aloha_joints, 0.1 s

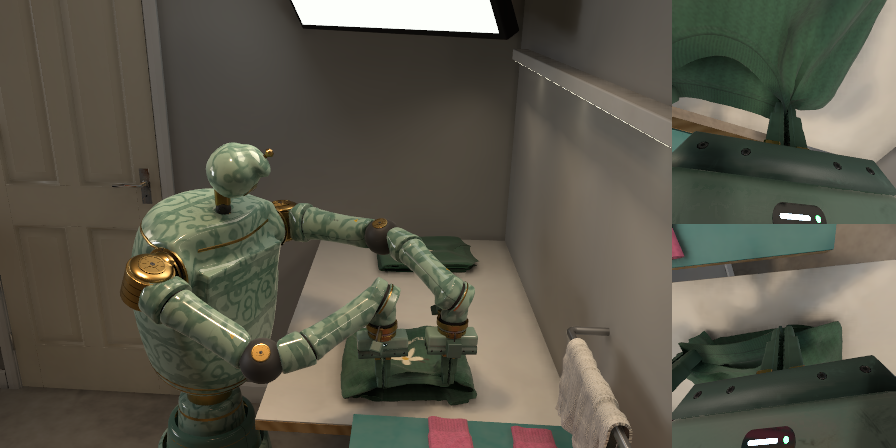R joints 77 0 -61 75 108 -138 -9, 531 27 890, 3 1 -100, -82 -57 -3, 5. L joints 105 7 -112 43 138 -95 6, 651 117 890, -2 -1 -100, 83 55 -2, 4. Torso joints 257. Base. Camera 1123 -1083 1708, -51 79 -33, 84 54 -1
[1.833, 0.120, -1.946, 0.747, 2.410, -1.662, 0.097, 0.03, 1.337, -0.008, -1.059, 1.317, 1.882, -2.402, -0.158, 0.04, 0.257, 0.000, 0.000, 0.000]

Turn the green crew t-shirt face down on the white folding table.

[1.896, 0.142, -1.976, 0.784, 2.486, -1.700, 0.114, 0.00, 1.397, -0.004, -1.074, 1.347, 1.966, -2.430, -0.089, 0.06, 0.257, 0.000, 0.000, 0.000]
